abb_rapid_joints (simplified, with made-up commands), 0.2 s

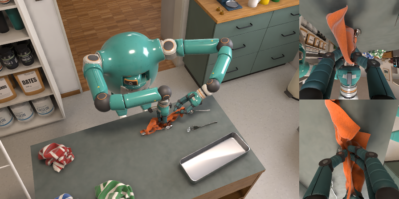R joints 119 31 -72 90 96 -94 -95, 457 56 907, -2 -1 -100, -100 -1 2, 0, tips 0 -9 147, 12 4 147, -12 3 146. L joints 94 94 -70 116 -32 49 21, 453 145 954, -1 -82 -57, 100 0 -1, 0, tips 0 7 145, 12 -1 147, -12 -1 147. Torso joints 386. Base. Camera 1274 -280 2101, -62 20 -76, 31 95 -1
T_ROB_R: MoveAbsJ [119.1,30.6,-71.9,90.3,96.5,-94.4,-94.6], v10, fine, tool0;
T_ROB_R: g_MoveTo 0.0;
T_ROB_R: Set_thumb [0.0,-8.8,147.2];
T_ROB_R: Set_index [11.5,4.3,147.1];
T_ROB_R: Set_middle [-11.5,2.9,146.1];
T_ROB_L: MoveAbsJ [94.1,94.2,-70.1,115.5,-31.8,48.9,20.5], v10, fine, tool0;
T_ROB_L: g_MoveTo 0.0;
T_ROB_L: Set_thumb [0.0,6.9,145.0];
T_ROB_L: Set_index [11.5,-0.7,146.9];
T_ROB_L: Set_middle [-11.5,-1.1,147.1];
Set_torso [385.8];
Set_base [0.0,0.0,0.0];

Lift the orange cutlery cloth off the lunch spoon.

T_ROB_R: MoveAbsJ [120.6,29.7,-70.9,89.4,97.1,-94.8,-94.2], v60, fine, tool0;
T_ROB_R: Set_thumb [0.0,27.9,121.1];
T_ROB_R: Set_index [11.5,-23.2,129.7];
T_ROB_R: Set_middle [-11.5,-20.3,131.5];
T_ROB_L: MoveAbsJ [93.4,96.7,-69.5,114.8,-30.0,50.8,18.4], v50, fine, tool0;
T_ROB_L: Set_thumb [0.0,-23.5,123.9];
T_ROB_L: Set_index [11.5,24.1,130.2];
T_ROB_L: Set_middle [-11.5,25.4,130.2];
Set_torso [386.8];
Set_base [0.0,0.1,0.0];
